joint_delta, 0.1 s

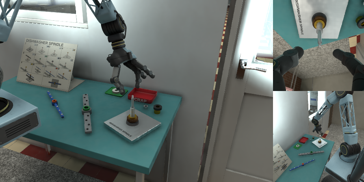R joints 33 23 24 122 -45 46 35, 566 -216 210, -5 -36 -93, 98 -19 2, 65, tips 0 -45 176, 30 124 157, 0 43 178, -30 124 157. Torso joints 521. Camera -197 -794 669, 73 52 -45, 58 -81 1

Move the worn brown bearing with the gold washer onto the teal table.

R482531472507452468542501t500500500i500500500m500501500r500500500
